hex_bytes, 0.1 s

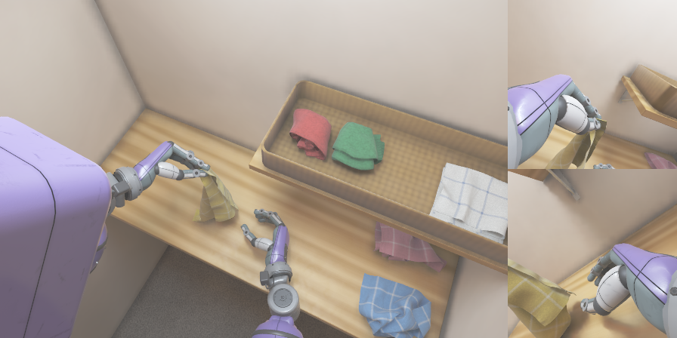R -48 896 353, -71 26 65, 68 0 74, 33, tips 15 23 124, 21 71 126, 4 71 126, -13 71 122. L -142 679 384, 85 53 -1, -7 9 -99, 0, tips 15 -40 125, 22 -50 126, 4 -47 126, -13 -47 122. Base. Camera 1748, -4 87 49, 100 5 0

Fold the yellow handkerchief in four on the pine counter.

80680384C800800800AC4800800800800800800800800800800800800800800800800800800FF7800800800800800800800800800800800800800800800
